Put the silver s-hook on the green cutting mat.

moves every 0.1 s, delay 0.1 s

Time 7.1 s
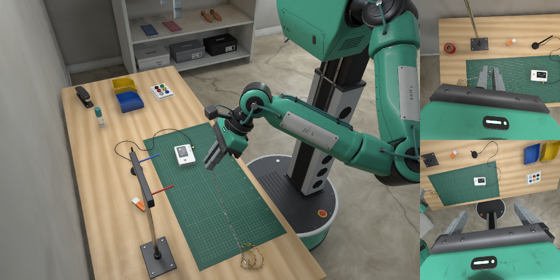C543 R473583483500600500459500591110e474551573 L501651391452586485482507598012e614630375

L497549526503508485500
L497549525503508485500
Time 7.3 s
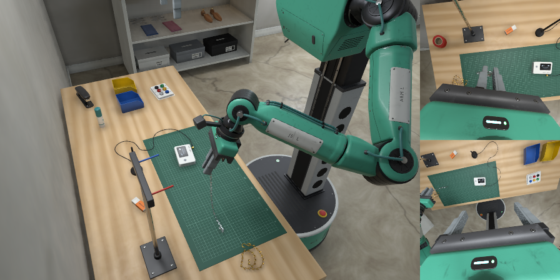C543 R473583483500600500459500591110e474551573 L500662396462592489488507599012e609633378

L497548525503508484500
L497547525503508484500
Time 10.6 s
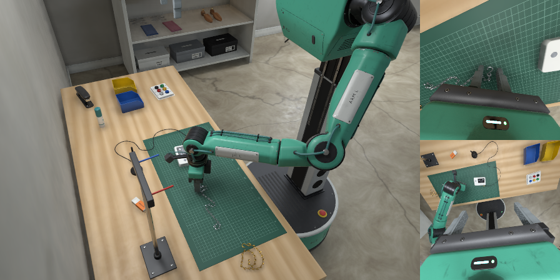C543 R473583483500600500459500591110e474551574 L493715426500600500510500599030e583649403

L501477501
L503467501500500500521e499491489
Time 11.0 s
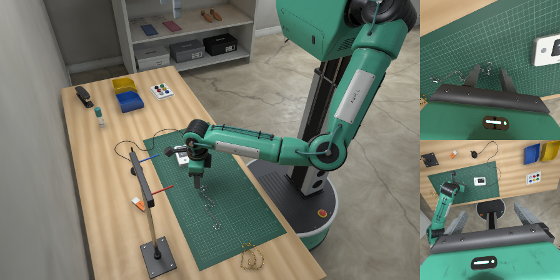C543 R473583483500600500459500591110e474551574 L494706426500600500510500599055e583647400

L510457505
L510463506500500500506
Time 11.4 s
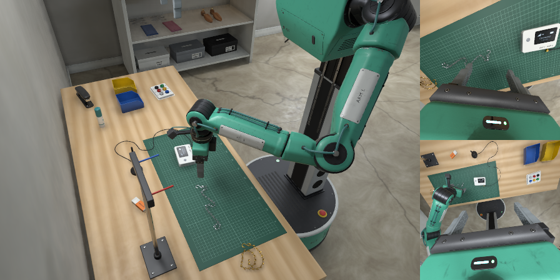C543 R473583483500600500459500591110e474551574 L498689428500600500510500599081e585643395

L503493501
L501497501
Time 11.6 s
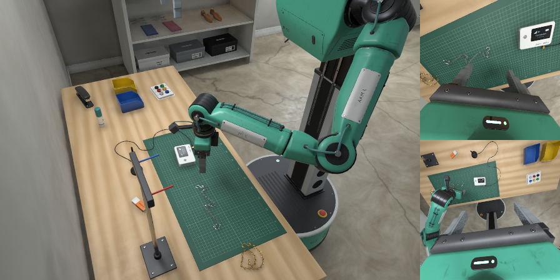C543 R473583483500600500459500591110e474551574 L499686428500600500510500599081e585643395

hold
L501499501
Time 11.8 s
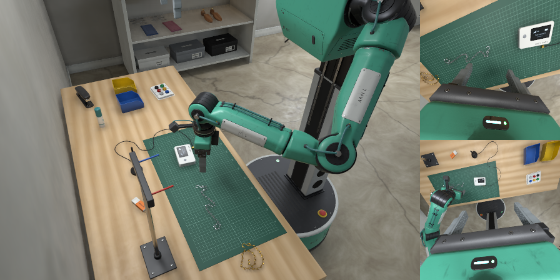C543 R473583483500600500459500591110e474551574 L499685428500600500510500599081e585643395

hold
hold
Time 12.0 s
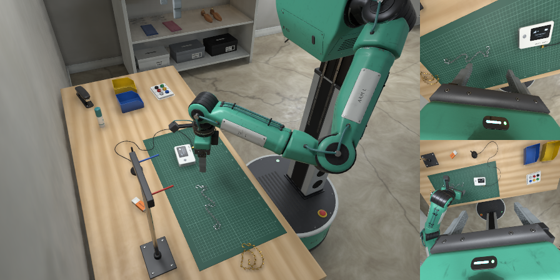C543 R473583483500600500459500591110e474551573 L499685428500600500510500599081e585643395

hold
hold
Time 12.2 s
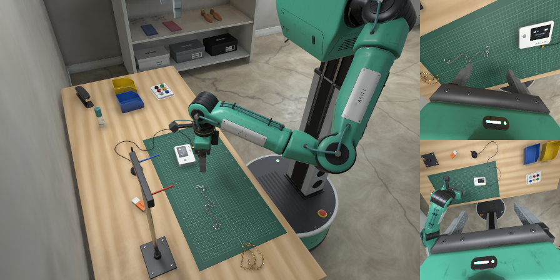C543 R473583483500600500459500591110e474551573 L499685428500600500510500599081e585643395

hold
hold
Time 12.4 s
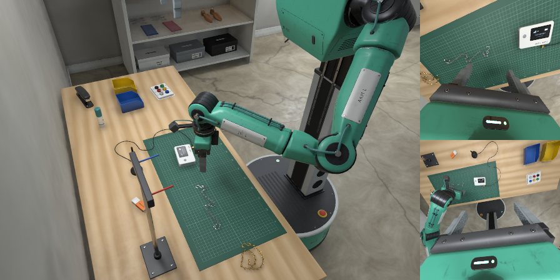C543 R473583483500600500459500591110e474551574 L499685428500600500510500599081e585643395

done
